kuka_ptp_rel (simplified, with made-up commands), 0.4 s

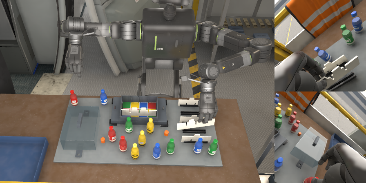R joints 124 91 -78 115 -91 88 -155, 400 -428 214, 6 0 -100, 100 0 6, 20, tips 15 23 125, 15 71 125, 6 44 75, -10 40 66, -22 39 60. L joints 115 38 -99 102 67 -72 69, 576 133 108, 5 -1 -100, -100 0 -5, 0, tips 15 -37 124, 21 -54 125, 4 -51 123, -10 -40 66, -22 -39 59. Torso joints 204. Base. Camera 1336 -132 1087, -69 -2 -73, -3 100 0

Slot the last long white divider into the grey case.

R: GRIP(19.7)
L: PTP_REL {A1 4.69, A2 -7.71, A3 3.70, A4 0.18, A5 5.53, A6 -6.09, A7 5.64}
L: GRIP(0.0)
L: SET_thumb({thumb_x 0.0, thumb_y -3.3, thumb_z -1.2})
L: SET_index({index_x 0.2, index_y 0.2, index_z -1.1})
